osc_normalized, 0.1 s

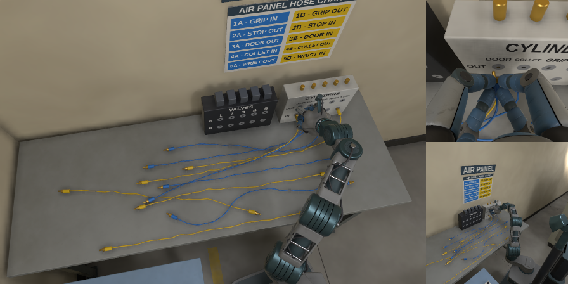R 695 -242 134, 72 -10 -68, -57 -63 -52, 9, tips 0 -15 157, 15 0 157, 0 12 156, -17 0 158. Base. Camera 176 332 1226, 43 -16 -89, -33 -94 1

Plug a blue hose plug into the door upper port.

[0.006, -0.004, -0.006, 0.000, 0.000, -0.042, 1.00, 0.000, 0.000, 0.000, 0.000, 0.000, 0.000, 0.000, 0.000, 0.000, 0.000, 0.000, 0.000, 0.000, 0.000, 0.000]
